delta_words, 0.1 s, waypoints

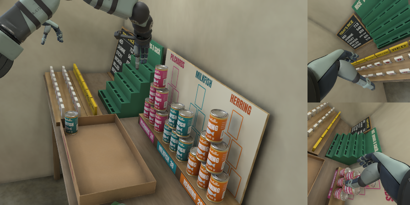R -22 344 1089, 2 100 0, 7 0 100, 64, tips 13 2 104, 18 78 106, 3 78 106, -11 78 102. L -438 361 1345, 0 100 0, -61 0 -79, 81, tips 13 10 103, 18 -89 104, 3 -89 105, -11 -90 102. Base. Camera 669, 5 42 91, 99 -11 0

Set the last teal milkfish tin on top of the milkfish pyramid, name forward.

R left 105 down 78 near 15 ccw 8 open 1t500500500i500501500m500500500r500500500 L right 1 B500500500
